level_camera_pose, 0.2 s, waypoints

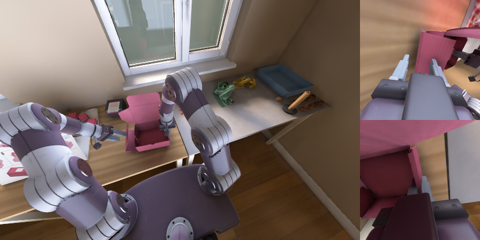R -81 685 402, -5 100 0, 97 5 23, 13. L -354 642 342, 55 81 22, 79 -59 17, 57. Base. Camera 1514, 0 81 59, 100 0 0
R480671350495600500597505523013 L411661336555581522579441517057 B500500500

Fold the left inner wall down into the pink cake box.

R479671350494600500597505522005 L420659338556580522579441517060
